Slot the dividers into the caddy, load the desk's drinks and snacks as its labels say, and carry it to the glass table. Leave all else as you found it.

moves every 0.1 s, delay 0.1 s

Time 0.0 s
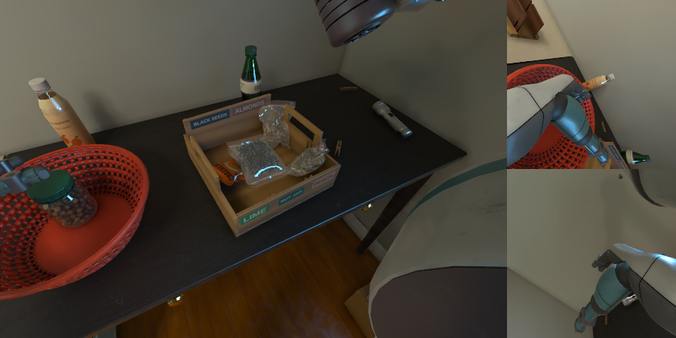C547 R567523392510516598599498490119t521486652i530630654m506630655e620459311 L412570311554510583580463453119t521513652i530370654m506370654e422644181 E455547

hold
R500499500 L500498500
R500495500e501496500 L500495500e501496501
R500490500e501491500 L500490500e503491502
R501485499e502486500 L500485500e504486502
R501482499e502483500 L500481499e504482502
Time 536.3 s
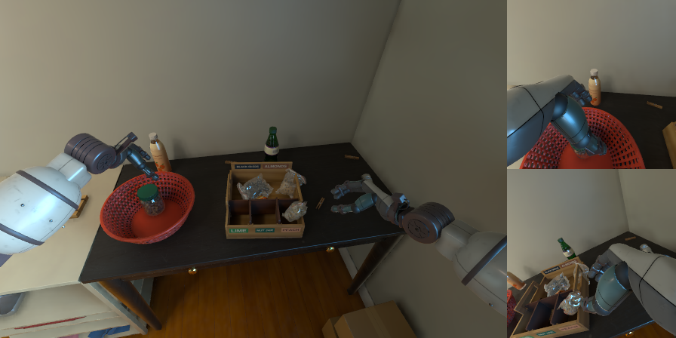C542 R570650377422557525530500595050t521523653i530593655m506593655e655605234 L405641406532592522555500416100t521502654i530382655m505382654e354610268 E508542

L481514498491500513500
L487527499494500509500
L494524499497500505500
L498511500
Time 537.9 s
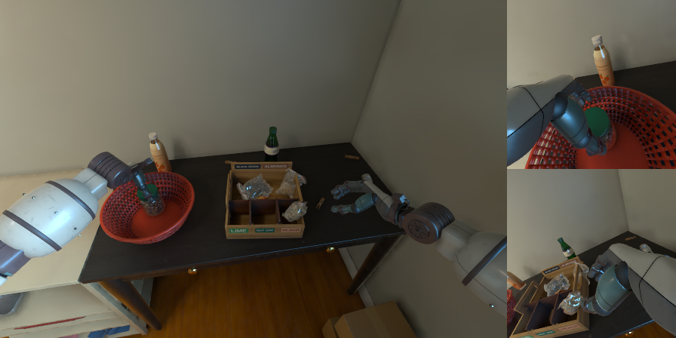C542 R570650376422557525530500595050t521523653i530593655m506593655e655605234 L397669404516598511555500417100t521502654i530382655m505382654e359616269 E508542

hold
hold
Li500501500m500502500
Lt500496500i500504500m500505500
Li500504500
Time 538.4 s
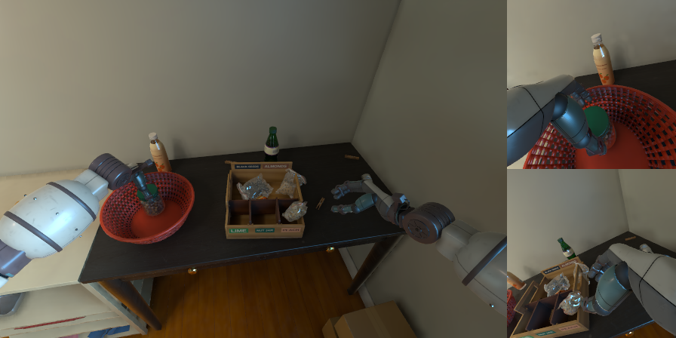C542 R570650376422557525530500595050t521523653i530593655m506593655e655605234 L397669405516598511555500417097t521501654i529383655m506384654e359616269 E508542

Li500504500m500505500
Lt500497500i500504500m500505500
Lt500497500i500504500m500505500
Lt500497500i500504500m500505500
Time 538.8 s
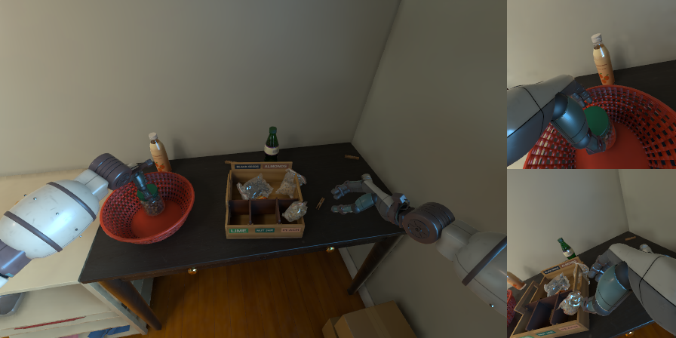C542 R570650376422557525530500595050t521523653i530593655m506593655e655605234 L397669405516598511555500417086t522497654i529388655m506391654e359616269 E508542

Lt500497500i500505500m500505500
Lt500497500i500505500m500505500
Lt500497500i500505500m500505500
Lt500502500i500505500m500505500
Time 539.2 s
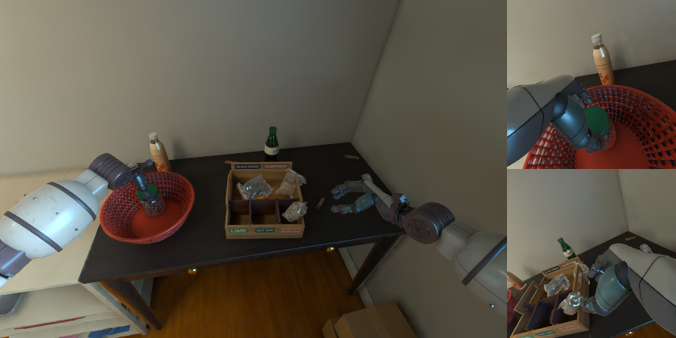C542 R570650376422557525530500595050t521523653i530593655m506593655e655605234 L397669405516598511555500417077t522494654i529394655m506397654e359616269 E508542

Li500505500m500505500
Li501505500m500505500
Li501505500m500505500
Li500505500m500505500
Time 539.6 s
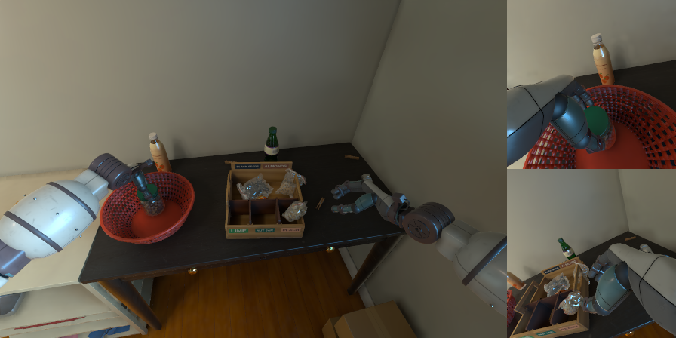C542 R570650376422557525530500595050t521523653i530593655m506593655e655605234 L397669405516598511555500417073t521496654i530401655m506403655e359616269 E508542

Lt500501500i500505500m500501500
Li500505500m500499500
Lt500498500i500501500m500501500
Lt500491500i500504499m500504499
Lt501484500i500508499m500506499
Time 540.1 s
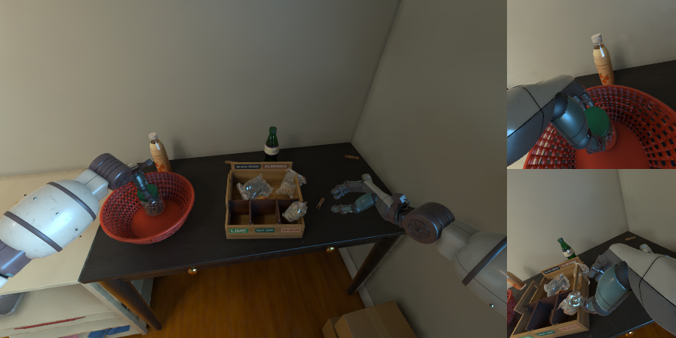C542 R570650376422557525530500595050t521523653i530593655m506593655e655605234 L397669405516598511555500417069t521495653i530404655m506405654e359616269 E508542

Lt501484500i500511498m500506498
Lt501483500i499513499m500508499
hold
Li499512498
Lt500482500
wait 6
L500495500
L500488500
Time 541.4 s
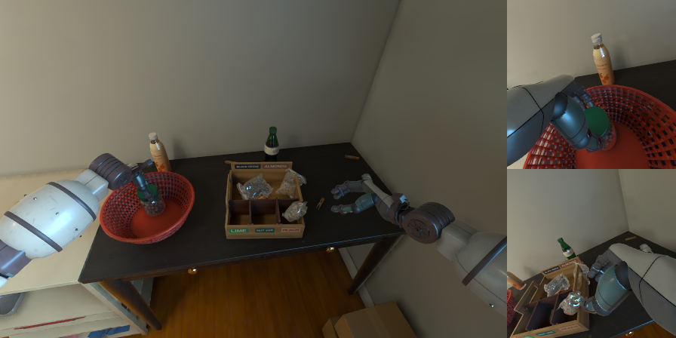C542 R570650376422557525530500595050t521523653i530593655m506593655e655605234 L397668404516598510555500417068t521495654i530406655m505407655e359616269 E508542

L500479500
L500472500
L500461500
L500452500
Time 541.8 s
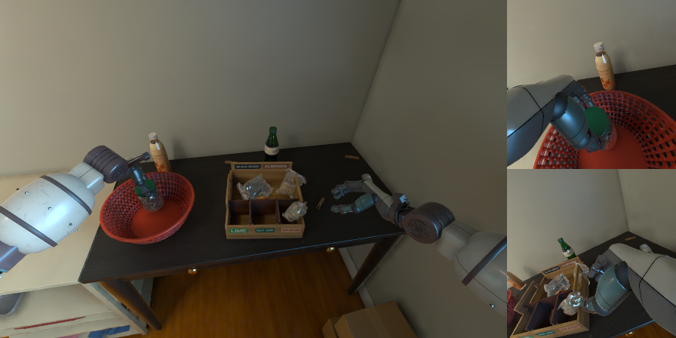C542 R570650376422557525530500595050t521523653i530593655m506593655e655605234 L397658405516598511555500417068t521495654i530406654m505407655e356612270 E508542

L500448500e490480508
L500449499e491480509
L500448500e493481510
L500452500e495484510
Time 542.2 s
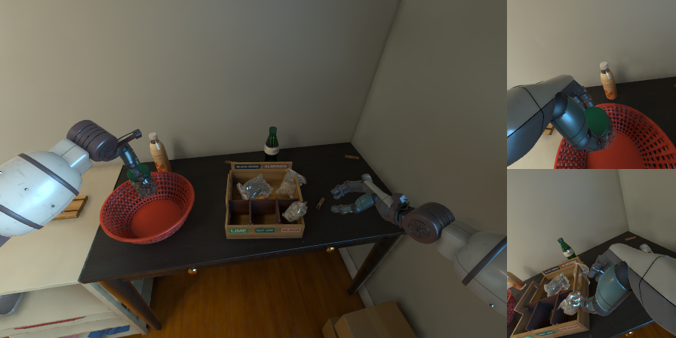C542 R570650376422557525530500595050t521523653i530593655m506593655e655605234 L397637405516598511555500417068t521495654i530406654m505407655e353605273 E508542

L500469500
hold
hold
hold
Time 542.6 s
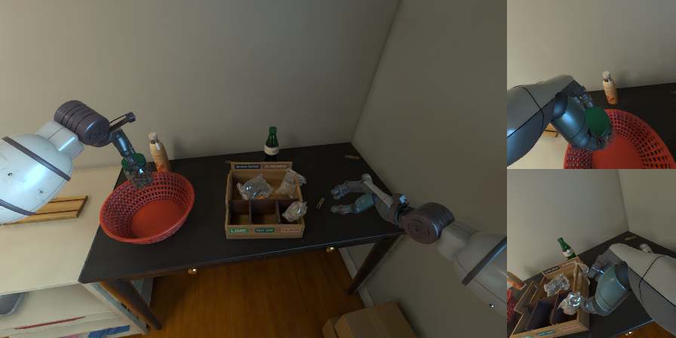C542 R570650376422557525530500595050t521523653i530593655m506593655e655605234 L397629404516598511555500417068t521495654i530406654m505407655e352602275 E508542

hold
hold
L523498497
L545497495
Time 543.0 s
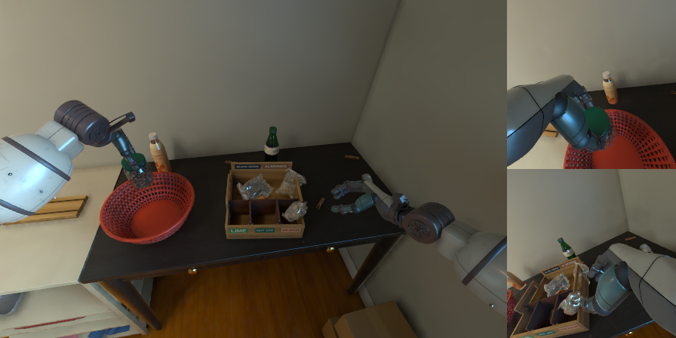C542 R570650376422557525530500595050t521523653i530593655m506593655e655605234 L399629404516598511555500417068t521495654i530406654m505407655e353603276 E508542

L559497494
L559497494
L558497493e526516523
L556498493e527514523
